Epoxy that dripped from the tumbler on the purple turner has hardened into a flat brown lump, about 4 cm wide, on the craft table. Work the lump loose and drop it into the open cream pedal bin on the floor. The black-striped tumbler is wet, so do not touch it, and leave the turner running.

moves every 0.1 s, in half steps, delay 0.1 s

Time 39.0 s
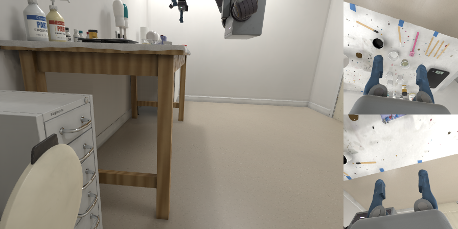C515 R515431665500600500510500599072e565374635 L500422572500600500490500401072e555375547

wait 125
B501495500
B503485500
B507473500
B510461500
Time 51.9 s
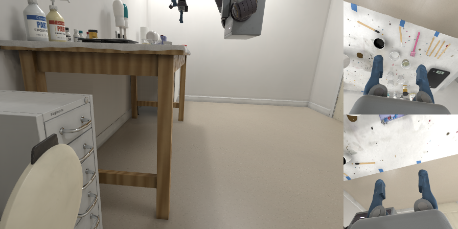C515 R515431668500600500510500599072e565374637 L499422575500600500490500401072e555375549

B512450500
B513442500
B515437500
B516435500
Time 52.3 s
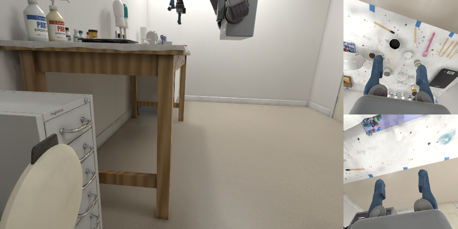C515 R512431690500600500510500599072e562374657 L497422597500600500489500401072e552375569

B516435500
B515438500
B513444500
B511451500
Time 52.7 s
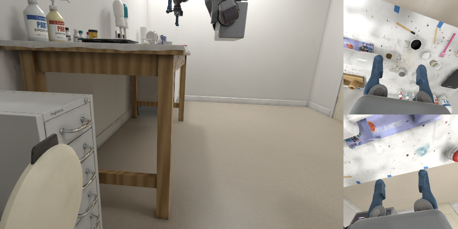C515 R508431717500600500510500599072e558374684 L493422624500600500489500401072e548375596

B509461500
B507472500
B504485500
hold
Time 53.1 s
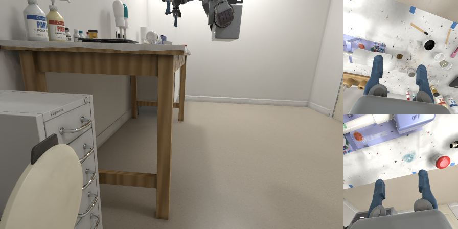C515 R506431733500600500510500599072e556374702 L491422640500600500490500401072e546375614

hold
hold
hold
hold
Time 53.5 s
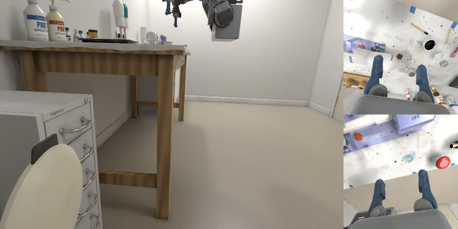C515 R506431732500600500510500599072e556374703 L491422639500600500490500401072e546375615

hold
hold
hold
hold
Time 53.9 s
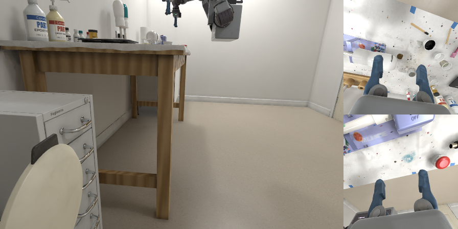C515 R506431733500600500510500599072e556374703 L491422640500600500490500401072e546375615

L499502497501496498500
L497504497503492497500
L494510493504482495500
L492514490508474493500
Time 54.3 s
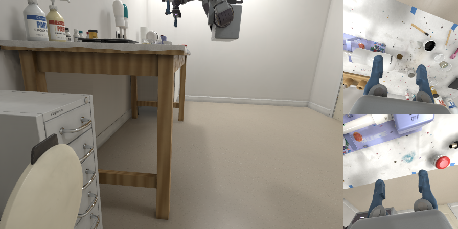C515 R506431733500600500510500599072e556374703 L491422639501600501492501400072e546375614

L489518486509466491500
L486520483512462488500
L486522483512460488500e473512468
L486522483512458488500e475510460
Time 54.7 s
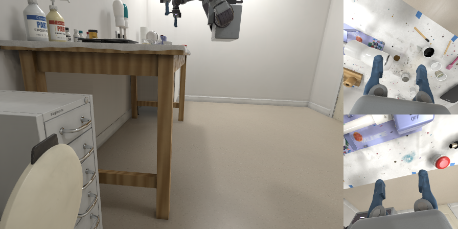C515 R506431733500600500510500599072e556374703 L489425637506600507513507401072e542377611

L486522483510458487500e477510459
L486522483512456488500
L484522482513456486500
L484522482513456486500e476518452
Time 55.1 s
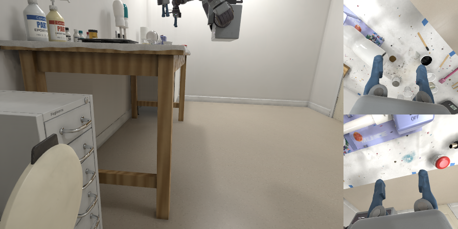C515 R506431733500600500510500599072e556374703 L486429634510598517538511408072e537379604

L484522482513456486500e478520452
L484524482512458488500e480520447
L484522482512456488500e483522446
L484522482512458488500
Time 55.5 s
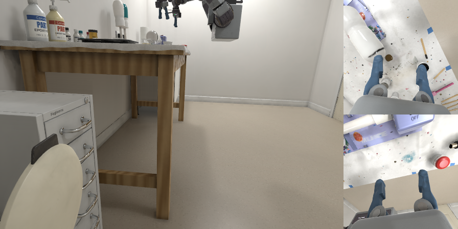C515 R506431733500600500510500599072e556374703 L483433631513595527561514422072e533382596

L483520484512458488500
L483520484512458488500
L484522482512456488500
L482522481512456488500e494530442
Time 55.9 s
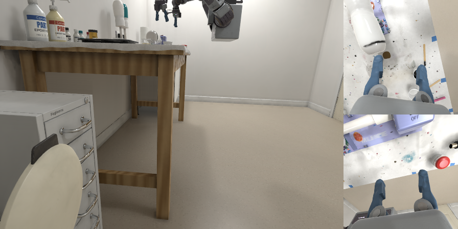C515 R506431733500600500510500599072e556374703 L481437628512592537580513442072e530387588

L482522481512456488500
L482522481514456489500
L483522484514456489500
L484522482515458487500
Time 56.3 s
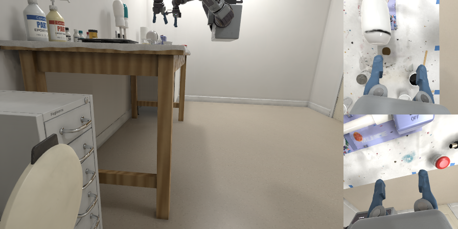C515 R506431733500600500510500599072e556374703 L477441624506588547595510469072e528394576

L482520481513458486500
L482520481512458488500
L483520484510460489500
L487518485509466491500
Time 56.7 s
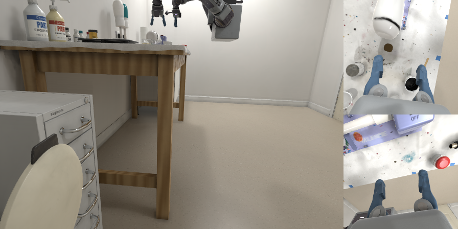C515 R506431733500600500510500599072e556374703 L474445621500584554600504494072e528400568

L490512489508476493500
L493508492506484496500
hold
hold
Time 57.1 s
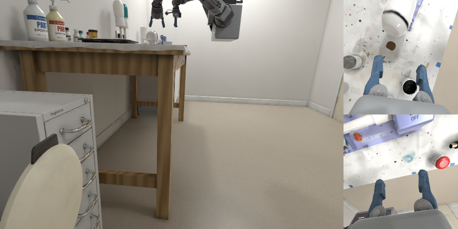C515 R506431733500600500510500599072e556374703 L473447620496582557600500506072e529403565

hold
L500500500500500500500
hold
hold
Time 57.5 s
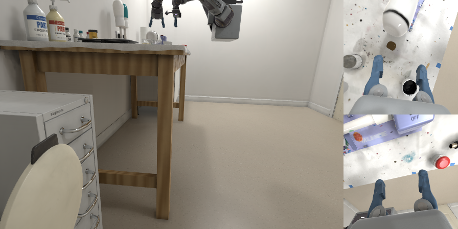C515 R506431733500600500510500599072e556374703 L473447620496582557600500507072e529403565

hold
hold
L497508503503500499500
L493516506504502500500
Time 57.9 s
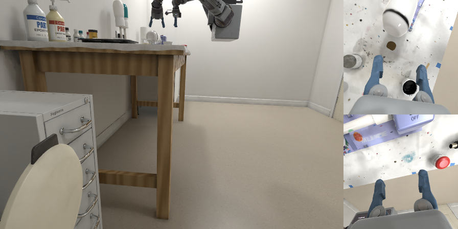C515 R506431733500600500510500599072e556374703 L473447620496582557600500507072e529403565

L484530510507506499500
L477542516511510501500
L468560522515512500500
L463572527517514501500
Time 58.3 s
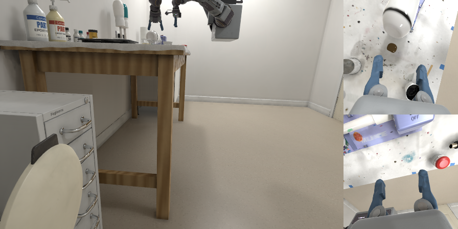C515 R506431733500600500510500599072e556374703 L470452622499579561600499503072e527406566

L464572525517512501500
L469564523515512500500
L477548516513508501500
L484532510508506502500
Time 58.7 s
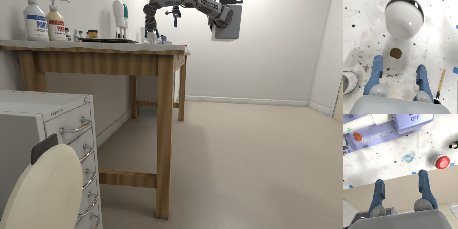C515 R506431733500600500510500599072e556374703 L464464626504573568600499495072e521413571

L490516507
L495508502
L497502501502500501500
hold
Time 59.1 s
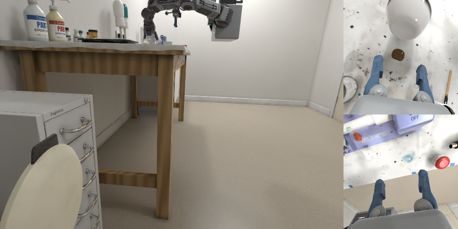C515 R506431733500600500510500599072e556374703 L462467627505571570600500493072e519416573

hold
hold
hold
hold
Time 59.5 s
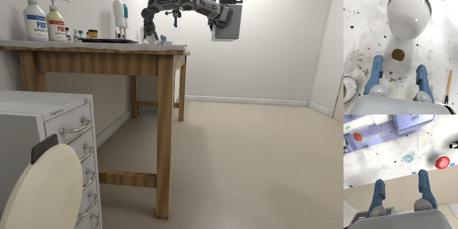C515 R506431733500600500510500599072e556374703 L462467627505571571600500493072e519417573

hold
hold
hold
hold
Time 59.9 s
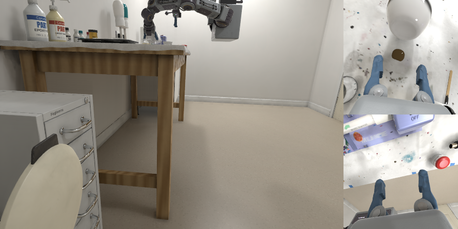C515 R506431733500600500510500599072e556374703 L462467627505571571600500493072e519417573

hold
hold
L499500502501500498478
L498506510503496495500
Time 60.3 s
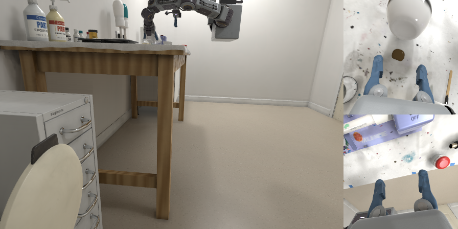C515 R506431733500600500510500599072e556374703 L462467627505571571600500493072e519417573

L495514520506490492500
L492522536510484487500
L492528547514478484500
L491534549513478482500
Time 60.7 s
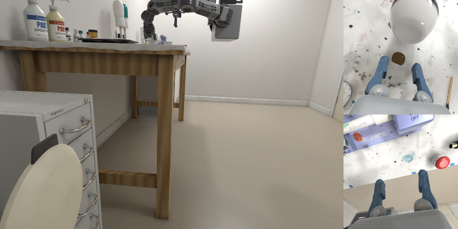C515 R506431733500600500510500599072e556374703 L462469631504568574600495499050e518419574

L492536541511482485500
L495536526509488491500
L497534512
L501530503
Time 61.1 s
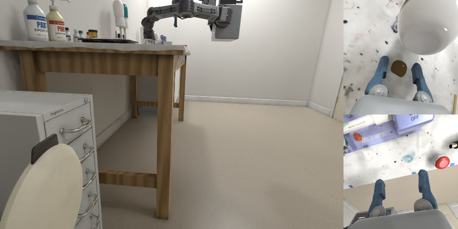C515 R506431733500600500510500599072e556374703 L460475638502563578599487508050e516426576

L503524499
L509514500
L517510501
L531508504
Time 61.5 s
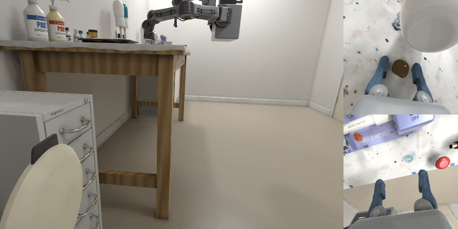C515 R506431733500600500510500599072e556374703 L461478638501562579599488508050e517429575

L545508503
L556508504
L557508504
L564508505497502492500
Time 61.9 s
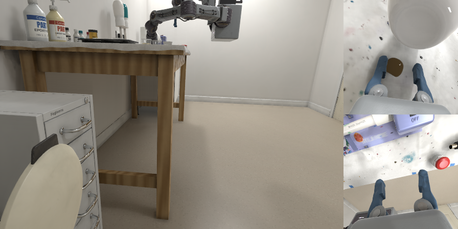C515 R505431733500600500510500599072e556374703 L465478638500562579599489509051e519430569

L562508504496502494500
L557508504
L559508505495502496500
L559508505494502495500e514508475
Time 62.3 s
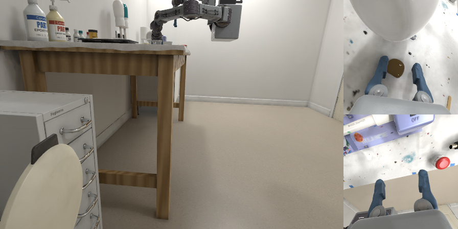C515 R506431733500600500510500599072e556374703 L474478639500563578599488509053e523430563

L557508506
L548508505494502495500
L541508506
hold
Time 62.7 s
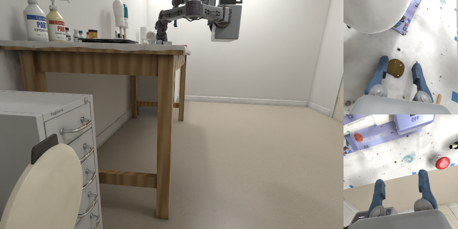C515 R506431733500600500510500599072e556375703 L482478639500566575599488510051e526431559

L517508501
hold
hold
hold
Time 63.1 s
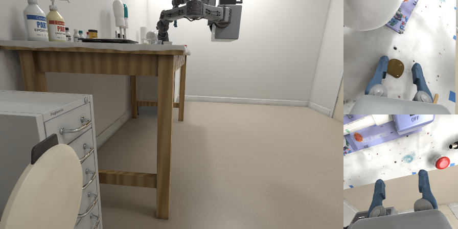C515 R506431733500600500510500599072e556375703 L483478640501566575599488509051e526431558

hold
hold
hold
hold
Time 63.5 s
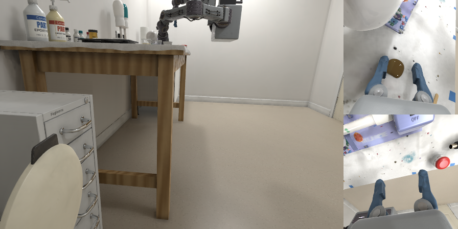C515 R506431733500600500510500599072e556375703 L483478640501566575599488509051e526431558

L504504502
L497500501499502493500
L487494499500502487500
L481490498502500481500
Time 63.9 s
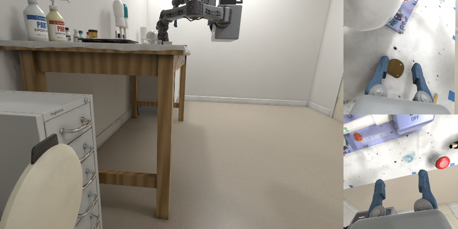C515 R506431733500600500510500599072e556375703 L483478640503566575599486509050e526430559

L479488497502498477500
L486492496502498477500
L493500497501500483500
L498506499501500489500
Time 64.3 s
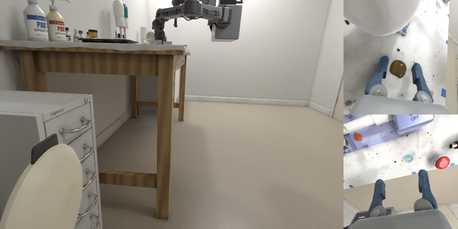C515 R506431733500600500510500599072e556375703 L480477639511564576596473509050e523429563

L506506501
L517504501
L532504502
L547504504
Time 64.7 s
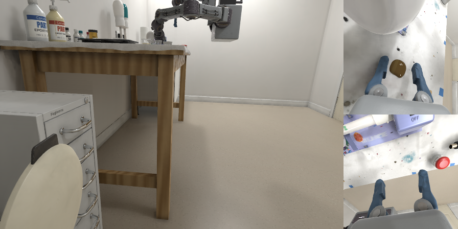C515 R506431733500600500510500599072e556375703 L481477639512564576595471509051e523429563

L553504505498500499500
L557504506496502498500
L559504505493502497500
L557504506489504495500
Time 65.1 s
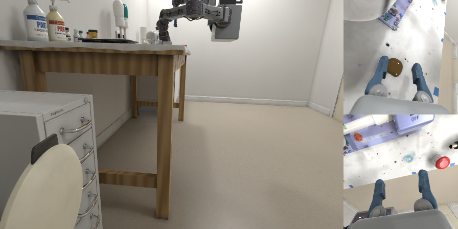C515 R506431733500600500510500599072e556375703 L489477640511565575596472510051e526430559

L554504507485506495500
L557504506483506494500
L554504507482506496500
L555504505483506494500
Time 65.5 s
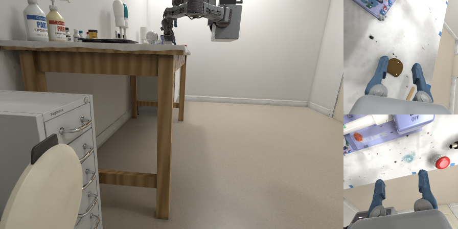C515 R506431733500600500510500599072e556375703 L498477640514571569595471510051e527428557

L558504507485508493500
L557504506489506495500e498500499
L543504507
L533504504495502496500
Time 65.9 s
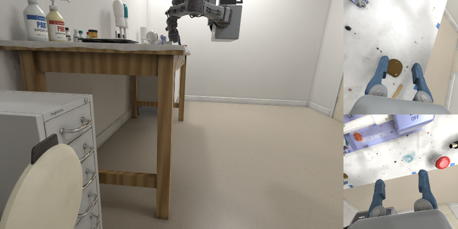C515 R506431733500600500510500599072e556375703 L506477641517576562595471509051e527427558

L522504504
hold
hold
hold
